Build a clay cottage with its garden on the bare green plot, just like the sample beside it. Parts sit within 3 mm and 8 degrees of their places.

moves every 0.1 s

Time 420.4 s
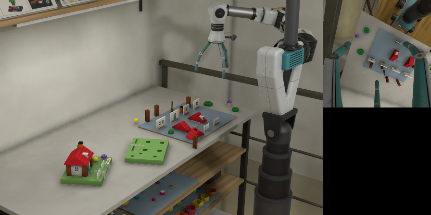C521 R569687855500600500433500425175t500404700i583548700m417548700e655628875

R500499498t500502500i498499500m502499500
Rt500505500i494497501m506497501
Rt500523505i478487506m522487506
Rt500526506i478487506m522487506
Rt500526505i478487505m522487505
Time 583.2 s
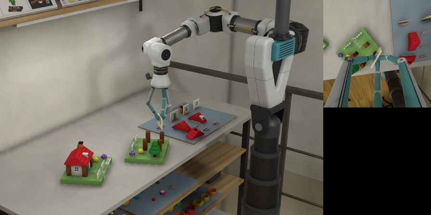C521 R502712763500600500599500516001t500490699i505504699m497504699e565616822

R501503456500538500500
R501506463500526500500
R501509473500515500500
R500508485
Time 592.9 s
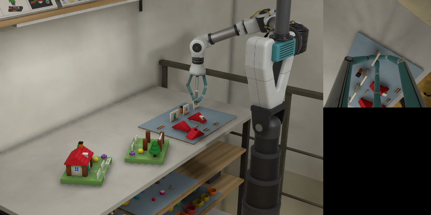C521 R548732870500600500580500440006t500489699i506505700m491505699e630625855

R500497498t500517494i486490492m517490492
R500489498i485489491
R499478496i486489492m514490493e503488500
R494464487500502500500t500514495m513490494
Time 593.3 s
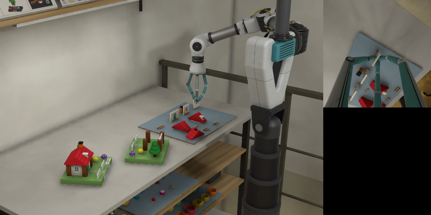C521 R548730870500600500580500440002t500491699i504505699m496505698e630623855

R488456474500503500500
R479457457500507499500
R473463445500510499500
R469472436500515499500
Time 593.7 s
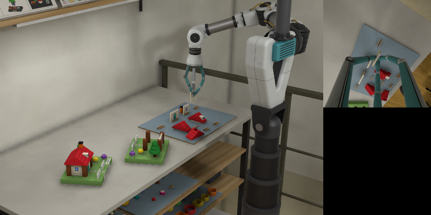C521 R542716858500600500576500435002t500491699i504505699m496505698e627616855

R467478432500518500500
R467483430500521500500e462488492
R466486430499523500500e459489490
R466490429499525500500e455489487
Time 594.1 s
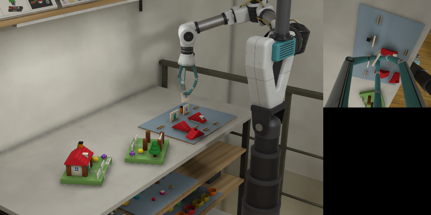C521 R531710835500600500559500419002t500491699i504505699m496505698e614611852

R466492429499527500500
R466493429500527500500
R466495429500527500500
R466496429500526500500
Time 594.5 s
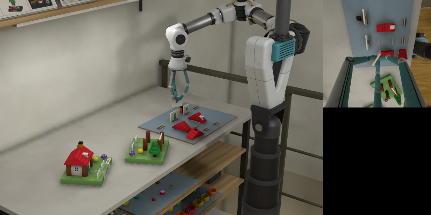C521 R520708812500600500532500405002t500491699i504505699m496505698e597608846

R466498429499526500500
R466498429499524501500e449498467
R466499429499522501500
R467501430500519501500
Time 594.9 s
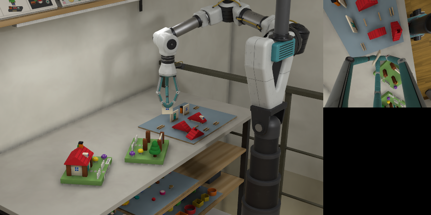C521 R508708788500600500503500400002t500491699i504505699m496505698e578608834

R468504432500516500500
R471509438500511500500
R476512448500507500500
R483515463500504501500
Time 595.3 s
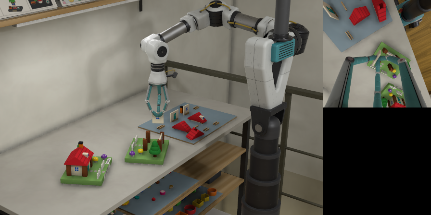C521 R498710766501600500488500401002t500491699i504505699m496505698e563610820

R490516477
R495512489
hold
hold
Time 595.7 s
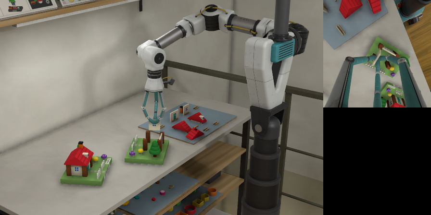C521 R495715761500600500486500401002t500491699i504505699m496505698e559613815

hold
hold
R501500497502500500500
R502500496506500500500
R503501495507500501500
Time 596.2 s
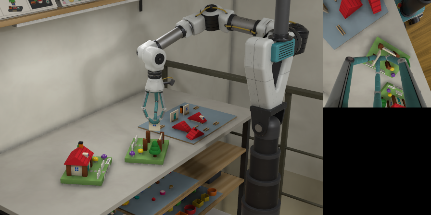C521 R495715761500600502486502401002t500491699i504505699m496505698e559612814

R502502495
R501503498
R500503499501501500500
R500504499
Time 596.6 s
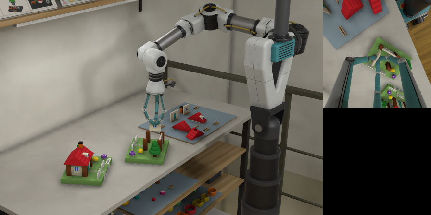C521 R496716760499600506486506401002t500491699i504505699m496505698e557611812

R500505498
R500506499
R500506499
R500506499
